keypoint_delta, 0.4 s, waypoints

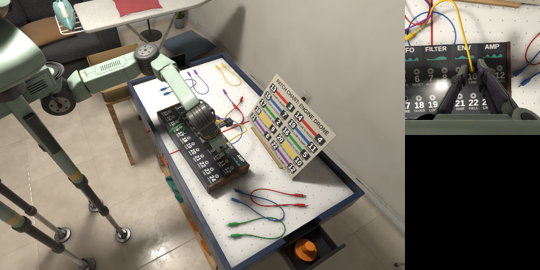R 78 804 576, 33 93 18, 48 -1 -88, 20. Base. Camera 1660, 0 78 63, 100 0 0

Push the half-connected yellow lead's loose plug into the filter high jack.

R494408498495501504497503492 B500500500
